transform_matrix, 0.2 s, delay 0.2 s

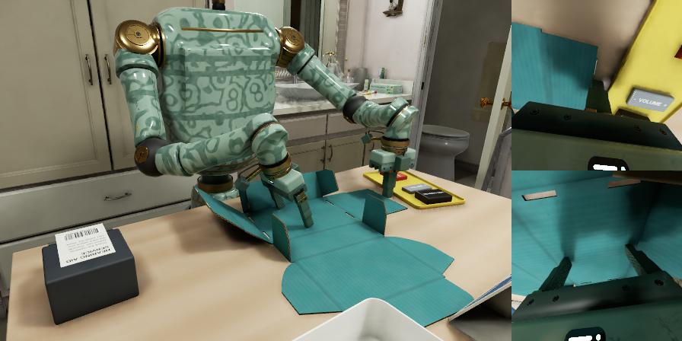R 473 -14 18, 0 38 -92, -100 0 0, 99. L 501 284 13, -1 0 -100, 15 99 0, 0. Base. Camera 1047 -460 372, -81 49 -33, 51 86 0
right matrix: 0.001 -1.000 0.000 0.473 -0.924 -0.001 0.382 -0.014 -0.382 -0.001 -0.924 0.018; gripper: 0.099
left matrix: -0.989 0.149 -0.008 0.501 0.149 0.989 0.002 0.284 0.008 0.001 -1.000 0.013; gripper: 0.000
base: 0.000 0.000 0.000

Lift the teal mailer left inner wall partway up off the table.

right matrix: -0.001 -1.000 0.004 0.474 -0.926 0.002 0.378 -0.013 -0.378 -0.004 -0.926 0.008
left matrix: -0.986 0.150 0.073 0.502 0.150 0.989 -0.011 0.280 -0.074 0.000 -0.997 0.012
